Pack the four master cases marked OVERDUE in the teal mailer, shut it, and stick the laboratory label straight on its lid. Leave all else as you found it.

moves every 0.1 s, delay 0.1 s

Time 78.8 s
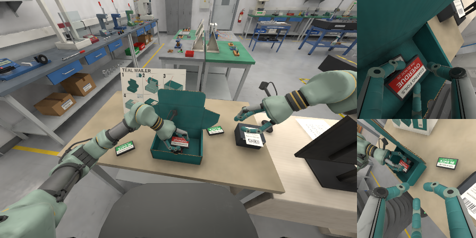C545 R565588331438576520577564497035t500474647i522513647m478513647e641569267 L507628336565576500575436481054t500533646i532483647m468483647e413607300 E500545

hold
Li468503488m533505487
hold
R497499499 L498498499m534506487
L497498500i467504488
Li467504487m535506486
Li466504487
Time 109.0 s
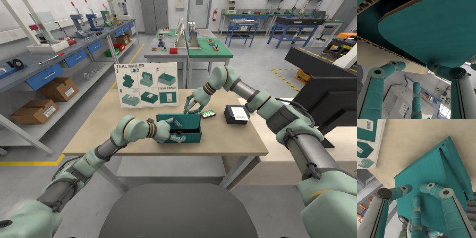C545 R515610373443582503532525409020t500481647i516507646m484510647e592574316 L503619341569561539509439579053t500534647i530482647m470483646e409617289 E500545

Ri503508502
L500500500t500504500
R499502496500499500500 L500506498500499500500
R498504493501499500500i503509502 L500514496500498500500
R498507491503499500500 L500520495t500504501
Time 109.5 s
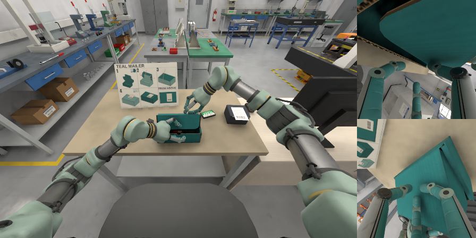C545 R515610373443582503533526409021t500481647i516508646m484510647e592574316 L503620341569561539509440579054t500535646i530482647m470483646e409617288 E500545

R499508489503499500500 L500522495
R499508490504499501500 L500517496
R500508490503500501500i502508502 L500511496t500503501
R500508492503500501500 L500505496
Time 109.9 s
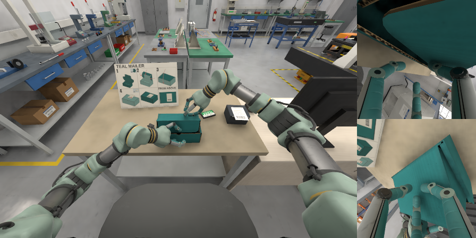C545 R515612371443582505534529410022t500481647i517509646m484510647e594576315 L503627339568561540508440579054t500536647i530482647m470483646e409621284 E500545

R500509492502500500500i502509502 L500500494
R499510492503500500500i502510503 L500497486
R499510492503500500500 L500494478
R499512491503500500500i503510503 L495487476501502501500
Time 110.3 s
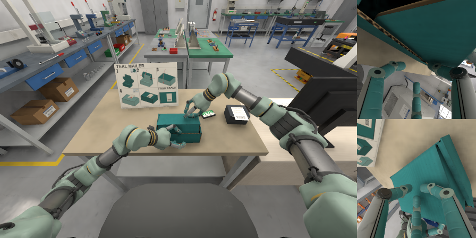C545 R515615369443582508534532411021t500481647i516510647m484510647e596578313 L503627337568561540508440579055t500537647i530482647m470483646e409622283 E500545

R500512492504500500500 L489479479502505503500t500499499
R500512493504500500500 L484466486505510506500t500497499
R500513494504500500500 L482457491507515508500
R500511496i504505502 L482451501509519510500
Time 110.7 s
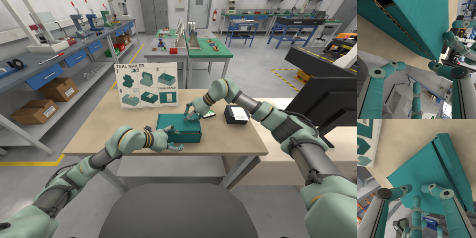C545 R515618367443582511534536413022t500481647i516512647m484510647e598581312 L500621332568563538514438577055t500536647i530482647m470483646e405619283 E500545

R500509497503500501500i504504501 L484452512510521512500
R500507498 L485460527510522512500
Ri504502501 L487470539510522512500
L487482547510523512500
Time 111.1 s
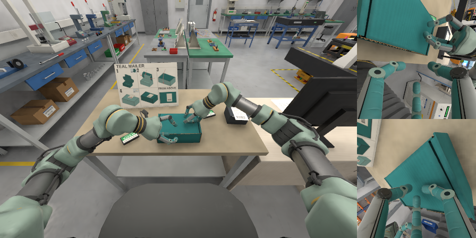C545 R515621367443581514534538414022t500481647i515513646m484510647e599584310 L495608335568567530537434565054t500535646i530482647m470483646e399604293 E500545

Ri505502502 L488491552510522512500
Ri506501502 L488499554510522512500e511470525
L489504555511522512500e516474525
Ri507500503 L490508555511522512500
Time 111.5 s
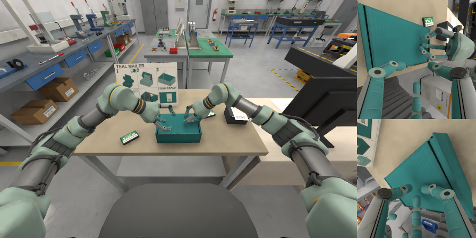C545 R515621367443581514533538414021t500481647i514512646m484510647e599584310 L492606351565573521559434547054t500535646i530482647m470483646e400592302 E500545

Ri508500503 L490511553511522512500
L492511548509518510500
L493510540507514508500
R499501500i509500503 L495506527505509505500
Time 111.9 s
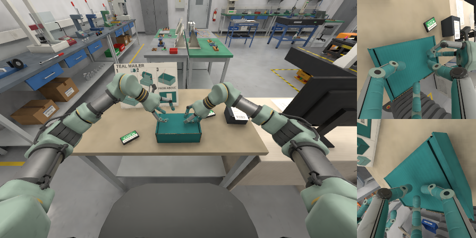C545 R515621366443581514533538414021t500481647i514511646m484510647e599584310 L489609367560578515574438526054t500535646i530482647m470483646e406584309 E500545

L497503514
Ri510499503
hold
hold
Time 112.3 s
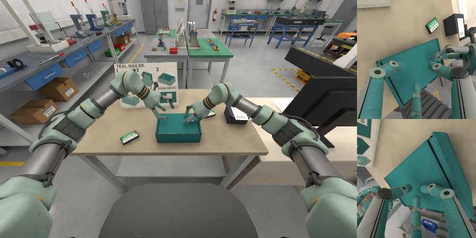C545 R515621366443581513533538414021t500481647i515509646m484510647e599584310 L488611372559580514578440519054t500535646i530482647m470483646e409581312 E500545

Ri510500504
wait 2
Ri510501503 L500499500
hold
Ri511502503
L501499499
hold
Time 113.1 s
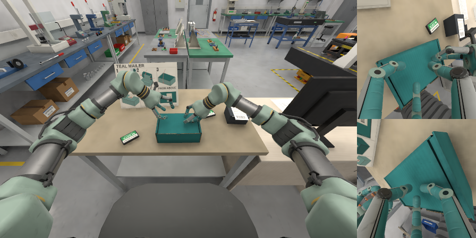C545 R515621366443581513533538414021t500481647i516509647m484510647e599584310 L488611372559580514578440519054t500535646i530482647m470483646e409581312 E500545

hold
Ri511503503
hold
R501496500501500500500t500496500i515505502m496502500 Lt500492500i492505500m507504500
R504487500503499499500i516506502 Lt500488500i489506500m510506500
R513479499508497498500i516506502 Lt500488500i489507500m510506500
R525475498514494498500i512506502 L500499499t500488500i489507499m510506500
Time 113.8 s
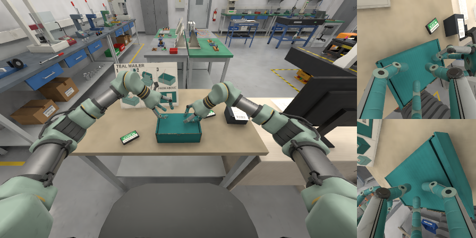C545 R515619366443581514534539414031t500478647i524511647m481511647e600583310 L488611372559580514578440519038t500527647i523487647m476486647e409581312 E500545

R536476496520492497500i499501500 Lt500490500i495503499m510505500
R544483495523490497500i491498499 Lt500495500i495503500m504502500
R548490494524489496500i490497498 Lt500496500i497502500m504502500
R549497494524489496500i492497498 Lt500494497i492505496m507504496
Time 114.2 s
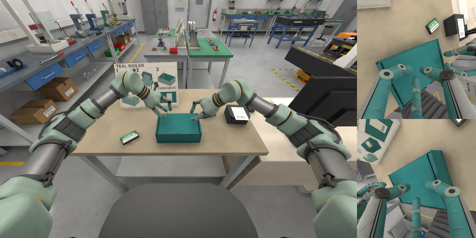C545 R526613366444579525542553427034t500477647i526514648m480512647e608580305 L488611372559580514578440519018t500517647i515491647m485491647e409581311 E500545

R550500494524489496500 Lt500499500i498501500m502501500
R550503494524489496500 Lt500495498i493504497m507504497
R550504493524489496500i499500500 Lt500502502i502498502m498499502
R550505492524489496500 Lt500502501
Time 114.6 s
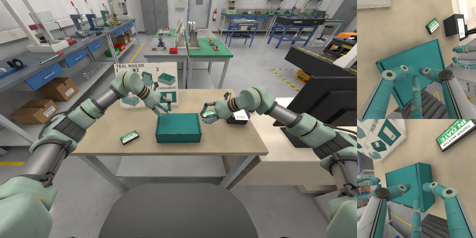C545 R541613365443573538552567447030t500477647i520511646m480512647e621581294 L488611372559580514578440519008t500512645i510495645m490494645e409581311 E500545

R550505491525489496500
R550506491524490496500 Li502499501
R550506491524490496500
R549506491524490497500
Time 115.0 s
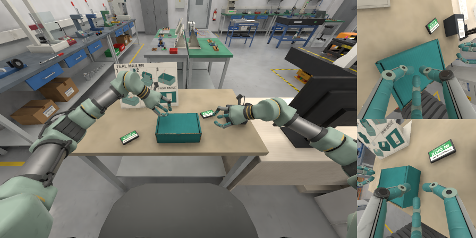C545 R556615363441564549559576472030t500477647i520512646m480512647e632582279 L488611372558580514578440519014t500515647i512493647m487493647e409581312 E500545

R549507490524489497500
R549507490525489496500
R550507490525489496500
R550507491525490496500
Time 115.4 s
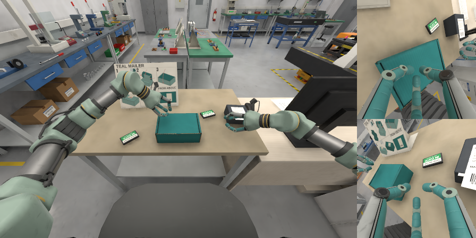C545 R571617361437553556563577499030t500477647i520512646m480512647e639581266 L488611372558580514578440519014t500515647i513493647m487492647e409581312 E500545

R550508493525490496500
R549509495525489496500
R548512499525489495500
R545515505525489496500
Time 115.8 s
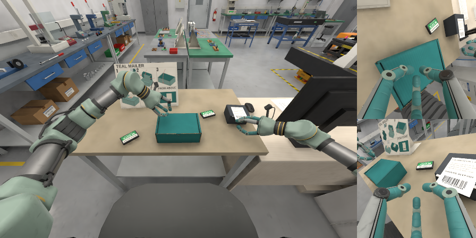C545 R586620359432541561565572525030t500477647i520512646m480512647e642583256 L488611372558580514578440519014t500515647i513493647m487492647e409581312 E500545

R538516511524490496500
R527515516521492497500
R515512516515494497500
R506506511509496498500
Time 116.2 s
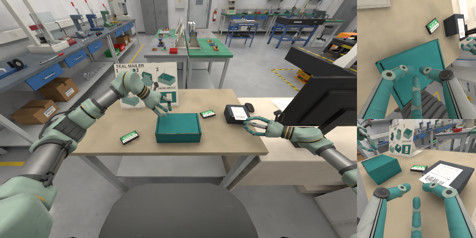C545 R597625363427528562564561547030t500477647i520512646m480512647e637594255 L488611372558580514578440519014t500515647i513493647m487492647e409581312 E500545

hold
hold
R499499499501500500500
hold
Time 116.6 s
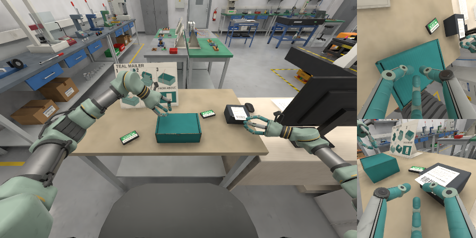C545 R599626365426526562563557552030t500477647i520512646m480512647e635598259 L488611372558580514578440519014t500515647i513493647m487492647e409581312 E500545

hold
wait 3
R498498498 L498498498
hold
R498498498
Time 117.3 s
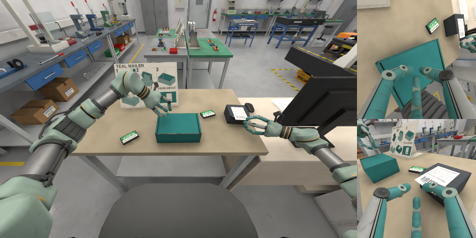C545 R598626365426525562563558552030t500477647i520512646m480512647e634598259 L488611372558580514578440519014t500515647i513493647m487492647e409581312 E500545

hold
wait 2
R499499508t500505500i496498500m504497500
R498501517
R497501524500499500500t500505500i496498500m504497500
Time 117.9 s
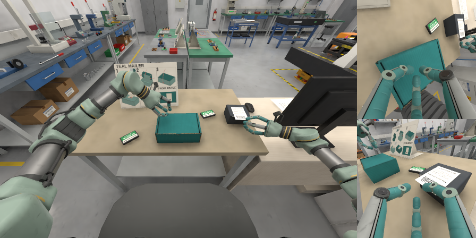C545 R598626365426525562563558552028t500478647i519511647m481511647e634598259 L488611372558580514578440519014t500515647i513493647m487492647e409581312 E500545

R495501526t500505500i496497500m505497500
R495499522t500505500i496497500m505498500
R495499517t500505500i496497500m505498500
Rt500505500i495498500m505497500
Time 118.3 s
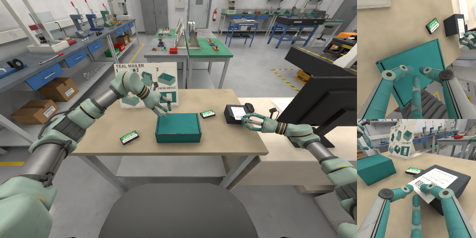C545 R597627373425525561562558553016t500485647i515508647m486508647e630599267 L488611372558580514578440519014t500515647i513493647m487492647e409581311 E500545

R498498504t500505500i495498500m505497500
Rt500505500i495498500m505497500
Rt500505500i495497500m505497500
Rt500505500i495497500m501499500
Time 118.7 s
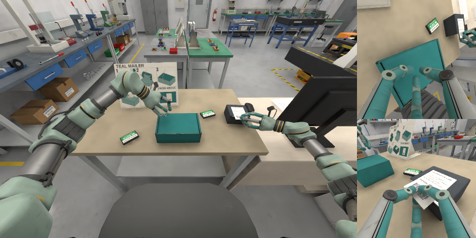C545 R597627375425525561563558553005t500491647i510506647m491505647e629600270 L488611372558580514578440519014t500515647i513493647m487492647e409581312 E500545

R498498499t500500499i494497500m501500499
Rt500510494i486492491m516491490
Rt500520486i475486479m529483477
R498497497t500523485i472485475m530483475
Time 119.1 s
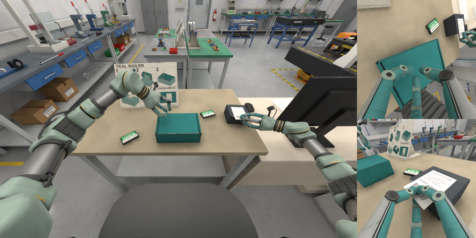C545 R597627375425525561563558553001t500493647i507503648m492505647e629600270 L488611372558580514578440519014t500515647i513493647m487492647e408581312 E500545

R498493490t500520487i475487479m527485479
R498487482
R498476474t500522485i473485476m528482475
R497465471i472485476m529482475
